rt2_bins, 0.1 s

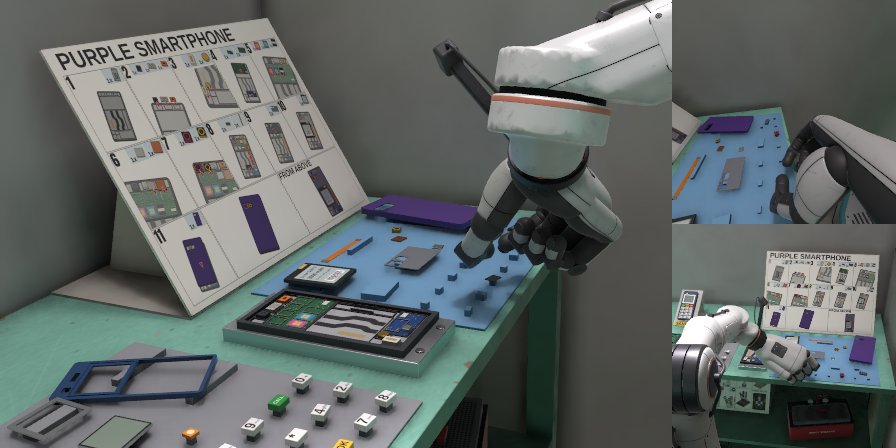R 533 -130 799, 55 -20 -81, -40 -91 -5, 5, tips 24 47 155, 25 86 156, 9 62 105, -14 57 94, -31 55 84. Base. Camera 281 654 1098, 47 -83 -30, -88 -47 -5

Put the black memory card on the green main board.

0 128 130 128 124 116 128 245 128 128 128 128 128 128 128 128 128 128 128 128 128 128 128 128 128 128
